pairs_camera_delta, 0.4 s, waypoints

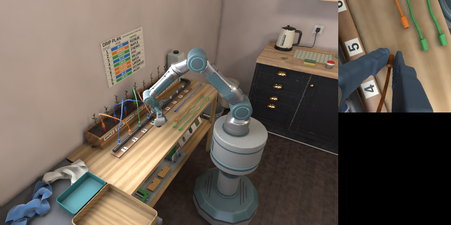R -31 53 1548, 37 59 72, 38 61 -69, 12. Base. Camera 1001, -1 -80 -60

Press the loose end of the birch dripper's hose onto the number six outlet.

position x=-79 y=-38 z=-114 rotation rx=-14.0 ry=-15.2 rz=+18.5 grip=-12 | base forward=+0 left=+0 turn_left=+0.0
